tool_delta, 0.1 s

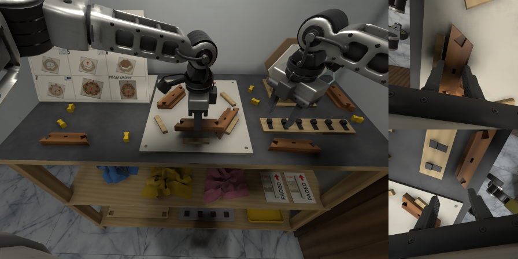R 228 333 348, 0 100 0, 53 0 -85, 52. L 11 377 369, 0 100 0, 3 0 100, 33. Base. Camera 444, 0 75 67, 100 0 0

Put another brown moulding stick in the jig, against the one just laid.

R500500500 L501499500500500500490
